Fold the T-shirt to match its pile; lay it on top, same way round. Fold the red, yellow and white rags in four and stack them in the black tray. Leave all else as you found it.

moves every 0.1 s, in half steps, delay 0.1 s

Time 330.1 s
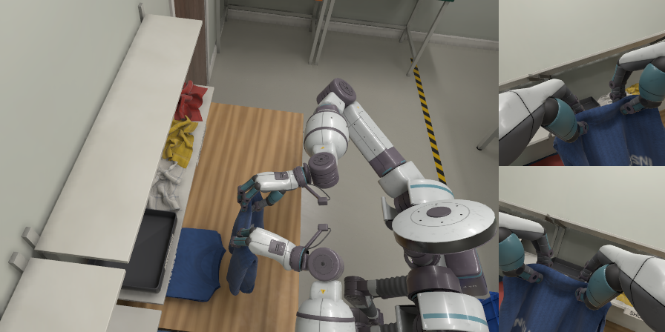C553 R520745395447581473416447508002t523548651i530570653m506571653e604742516 L517746367453581536584553492002t522451652i529429654m506430654e570758237

hold
hold
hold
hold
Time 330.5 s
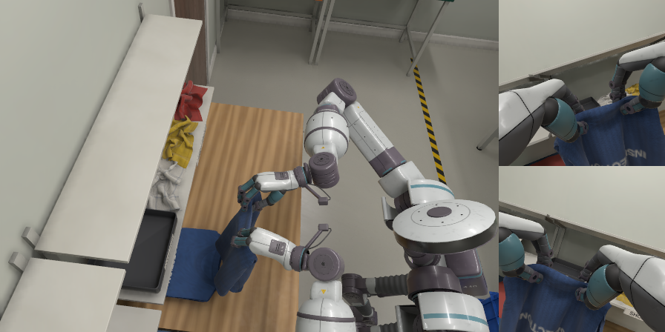C553 R520745395447580473416447508002t523548651i530570653m506571653e604742516 L518746367452580536584553492002t522451652i529429654m506430654e570758237

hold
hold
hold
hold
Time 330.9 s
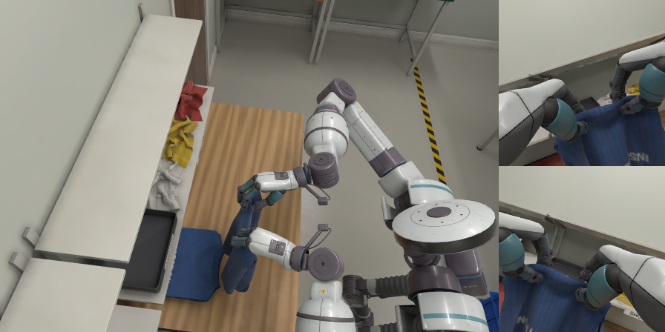C553 R520745395447580473416447508002t523548651i530570653m506571653e604742516 L518746367452580536584553492002t522451652i529429654m506430654e570758237

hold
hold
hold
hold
